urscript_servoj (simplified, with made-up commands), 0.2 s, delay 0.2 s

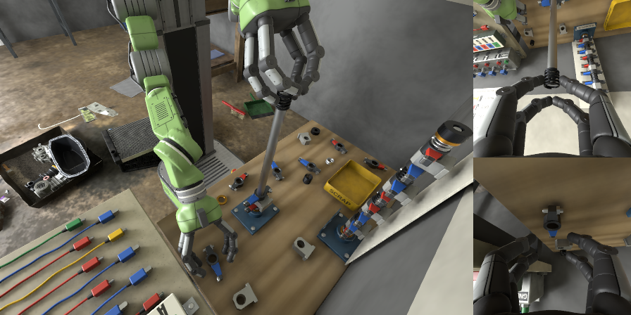R joints 20 -20 43 69 19 -58 -80, 570 -364 771, 64 -18 -74, 27 96 0, 48, tips 18 -32 147, 18 32 147, -18 32 146, -18 -32 147. L joints -48 11 71 49 17 -115 -27, 546 -189 1114, 64 -17 -75, 25 97 0, 19, tips 19 17 146, 18 -18 146, -18 -5 142, -18 7 142. Torso joints 697. Base. Camera 694 -448 1285, -46 48 -75, 68 73 5
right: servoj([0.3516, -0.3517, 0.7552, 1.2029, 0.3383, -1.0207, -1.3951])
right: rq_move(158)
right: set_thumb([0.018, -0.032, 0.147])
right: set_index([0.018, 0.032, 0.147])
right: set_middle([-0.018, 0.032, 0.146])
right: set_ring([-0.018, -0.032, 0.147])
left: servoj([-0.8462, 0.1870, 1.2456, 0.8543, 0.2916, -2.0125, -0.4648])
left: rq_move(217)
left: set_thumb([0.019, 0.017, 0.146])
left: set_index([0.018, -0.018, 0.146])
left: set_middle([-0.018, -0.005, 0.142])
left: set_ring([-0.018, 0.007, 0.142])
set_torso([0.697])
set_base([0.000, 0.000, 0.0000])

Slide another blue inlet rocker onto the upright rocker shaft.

right: rq_move(157)
left: servoj([-0.8462, 0.0628, 1.1572, 0.9251, 0.1977, -1.8248, -0.5075])
left: rq_move(246)
left: set_thumb([0.019, 0.003, 0.140])
left: set_index([0.020, 0.002, 0.138])
left: set_middle([-0.018, 0.002, 0.138])
left: set_ring([-0.018, 0.000, 0.139])
set_base([0.000, 0.000, 0.0002])
